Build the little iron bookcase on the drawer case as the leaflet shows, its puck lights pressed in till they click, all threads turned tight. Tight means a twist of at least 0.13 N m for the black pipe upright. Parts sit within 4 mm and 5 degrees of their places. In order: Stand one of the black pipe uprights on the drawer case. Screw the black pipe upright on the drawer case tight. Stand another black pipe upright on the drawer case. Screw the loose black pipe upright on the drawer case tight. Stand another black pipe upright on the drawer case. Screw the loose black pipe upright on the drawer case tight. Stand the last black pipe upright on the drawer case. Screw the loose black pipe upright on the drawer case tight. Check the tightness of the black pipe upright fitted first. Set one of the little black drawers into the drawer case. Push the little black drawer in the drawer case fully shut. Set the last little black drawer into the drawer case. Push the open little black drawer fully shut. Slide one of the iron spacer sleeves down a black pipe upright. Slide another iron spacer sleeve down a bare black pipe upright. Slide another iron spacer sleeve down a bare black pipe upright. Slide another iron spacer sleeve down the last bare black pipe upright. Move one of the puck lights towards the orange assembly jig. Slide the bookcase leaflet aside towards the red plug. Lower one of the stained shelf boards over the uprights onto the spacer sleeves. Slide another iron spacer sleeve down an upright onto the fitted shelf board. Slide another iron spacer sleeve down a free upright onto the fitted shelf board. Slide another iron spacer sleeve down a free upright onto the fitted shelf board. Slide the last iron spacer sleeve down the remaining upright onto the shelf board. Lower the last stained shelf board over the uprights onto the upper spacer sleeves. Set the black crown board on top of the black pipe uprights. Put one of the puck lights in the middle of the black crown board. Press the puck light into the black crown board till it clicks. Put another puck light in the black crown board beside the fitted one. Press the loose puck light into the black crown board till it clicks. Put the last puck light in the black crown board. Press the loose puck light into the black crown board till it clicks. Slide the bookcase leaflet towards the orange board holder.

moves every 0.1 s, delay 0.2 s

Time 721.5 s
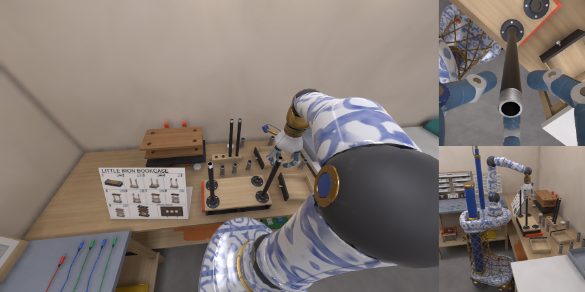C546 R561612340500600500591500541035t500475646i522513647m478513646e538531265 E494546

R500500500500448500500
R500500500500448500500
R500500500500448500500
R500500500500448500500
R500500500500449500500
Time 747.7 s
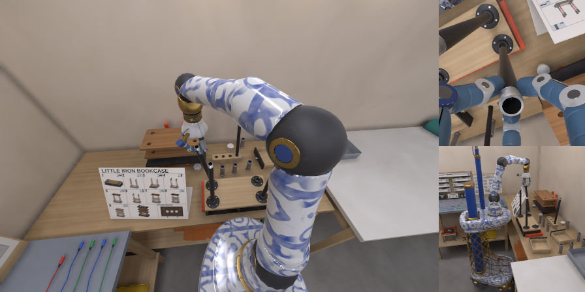C546 R480606350499600500437500578014t500483645i512507644m487507645e530534287 E494546

R500500500
hold
Ri472478475m533477468
hold
hold
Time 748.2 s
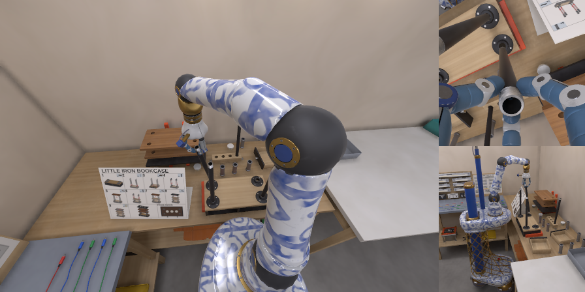C546 R480606350499600500437500578014t500483645i512507644m487507645e530534287 E494546

R500499499
R500500499
R500501498
R500501498
R500500498
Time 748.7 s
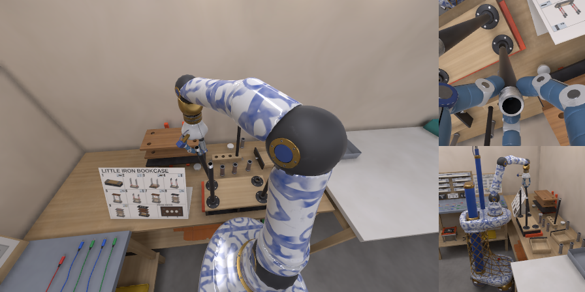C546 R480607350499600500437500578014t500483645i512507644m487507645e530534287 E494546

R500501497
R500501497
R500501498
R500500498
R500500499i473478476
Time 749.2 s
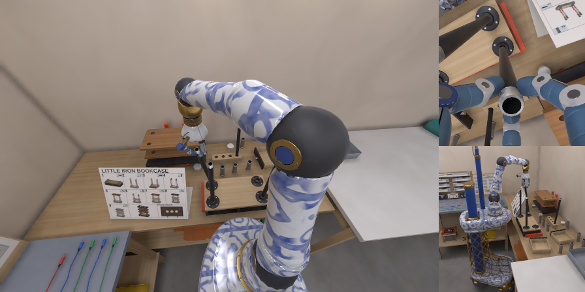C546 R480608349499600500437500578014t500483645i512507644m487507645e530534286 E494546

R500501499
R500502500
R500502500
R500503499
R500503499
